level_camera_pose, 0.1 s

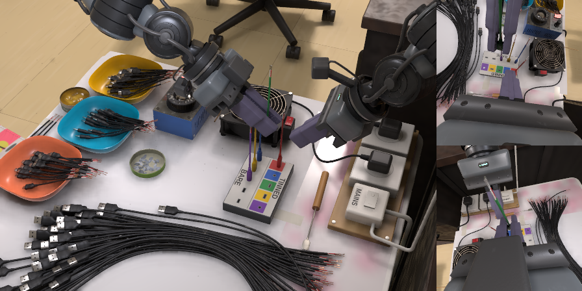R 69 617 677, 73 62 -30, -38 0 -92, 11. L 123 654 683, -60 76 25, 38 0 92, 0. Base. Camera 780, -1 70 71, 100 2 0
R517654419573562470462500408011 L531663421440576525538500592000 B500500500

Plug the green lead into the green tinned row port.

R517654419573562470462500408000
